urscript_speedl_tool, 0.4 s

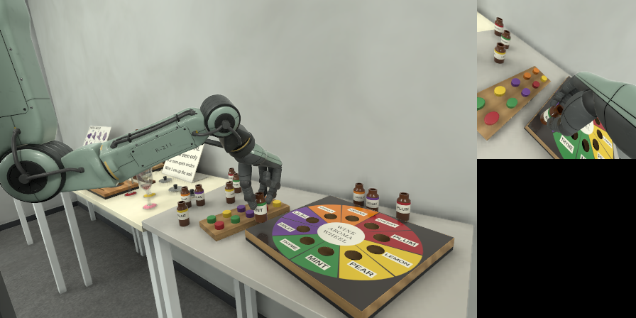R 32 270 634, 0 100 1, 71 0 70, 25, tips 19 32 149, 31 75 150, 8 77 150, -14 52 67. Base. Camera 384, -2 24 97, 100 8 0

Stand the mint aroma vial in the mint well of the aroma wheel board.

speedl(in_tool([-0.235, 0.015, -0.008, 0.00, 0.00, 0.35]), a=5)
rq_move(232)
set_thumb([0.000, 0.000, 0.000])
set_index([0.000, 0.000, 0.000])
set_middle([0.000, 0.000, 0.000])
set_ring([0.000, 0.000, 0.000])
set_base([0.000, 0.000, 0.000])
